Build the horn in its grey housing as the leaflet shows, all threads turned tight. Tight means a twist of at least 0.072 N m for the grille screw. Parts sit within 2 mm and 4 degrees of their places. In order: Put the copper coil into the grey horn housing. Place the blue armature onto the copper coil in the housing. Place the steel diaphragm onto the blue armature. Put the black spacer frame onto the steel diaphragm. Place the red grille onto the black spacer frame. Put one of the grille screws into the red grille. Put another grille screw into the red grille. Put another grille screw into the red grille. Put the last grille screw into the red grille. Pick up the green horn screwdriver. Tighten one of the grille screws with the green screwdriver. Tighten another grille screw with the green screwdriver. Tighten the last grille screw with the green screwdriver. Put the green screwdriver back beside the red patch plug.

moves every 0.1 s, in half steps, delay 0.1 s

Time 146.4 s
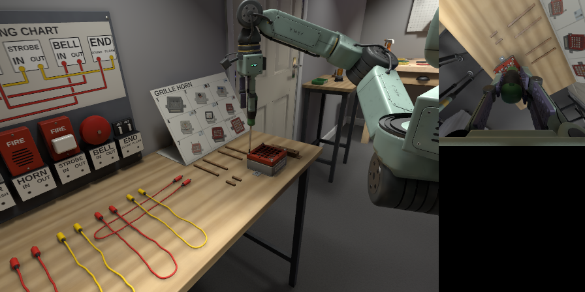C526 R523553436500600500457500590031e605528423

R503500503502380499500e502500499
R503500503500376500500e499506503
R501500504502378499500e500498500
R501500504502388499500e495506504
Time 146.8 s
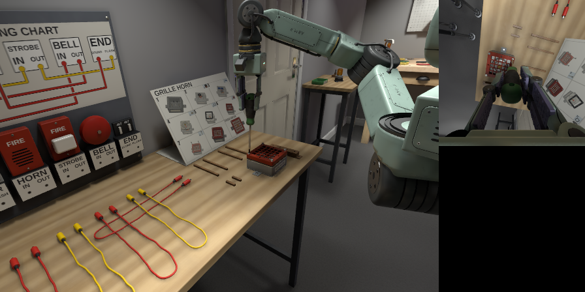C526 R523553436499600500404500526031e605528423

R501504504501426497500
R501510502
hold
hold
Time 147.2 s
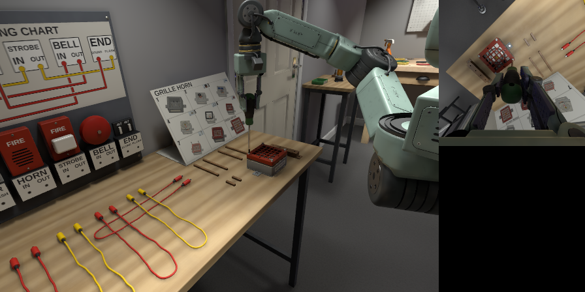C526 R523553436499600499401499483031e605530424

R501506502501500497500
hold
hold
R500506500501550497500
